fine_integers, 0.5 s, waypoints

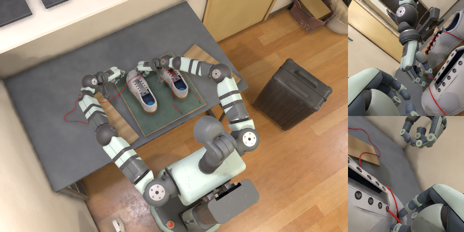R 662 -28 846, 11 21 -97, 66 71 23, 6, tips 12 26 104, 13 53 106, 5 37 62, -8 34 55. L 658 85 913, 5 -31 -95, -26 91 -31, 0, tips 15 -30 91, 16 -48 92, 5 -36 63, -8 -34 56. Base. Camera -30 280 2260, 27 -23 -94, -51 -86 6
66216,-2793,84598,11198,28789,3661,634,1230,2601,10435,1271,5310,10557,545,3681,6211,-833,3369,5515,65848,8550,91343,-4183,30666,-4939,0,1463,-3033,9071,1577,-4838,9169,544,-3622,6258,-840,-3369,5603,0,0,0

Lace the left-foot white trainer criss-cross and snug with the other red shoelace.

65943,-2812,86719,11780,28481,3522,613,1237,2605,10447,1271,5210,10557,542,3678,6222,-836,3370,5528,65851,8540,91341,-4181,30665,-4940,0,1465,-3008,9067,1577,-4835,9167,535,-3595,6178,-840,-3343,5527,1,-4,0
